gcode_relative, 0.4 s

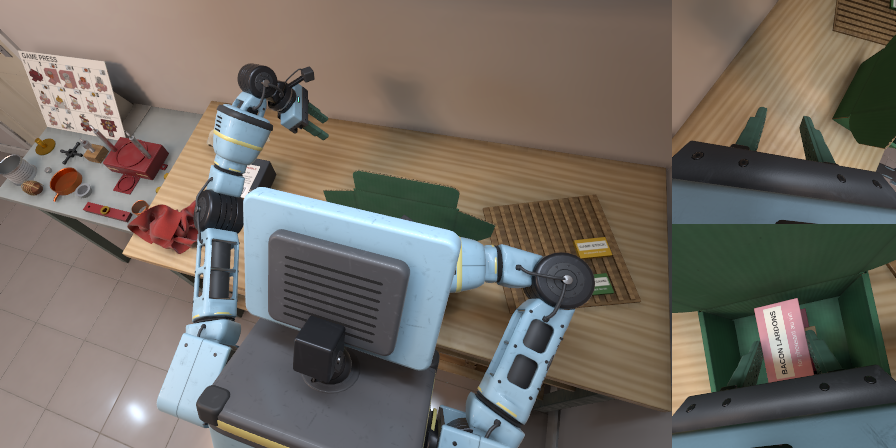R 444 -34 121, 46 0 -89, 0 -100 0, 57. L 691 215 251, 19 -52 -83, -94 -34 0, 46. Base. Camera 68 -144 1034, 41 27 -87, 30 -94 -15

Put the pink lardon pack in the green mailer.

T1 G91 G1 X-2.6 Y-0.6 Z-51.6 A0.0 B0.0 C0.0 S49.0
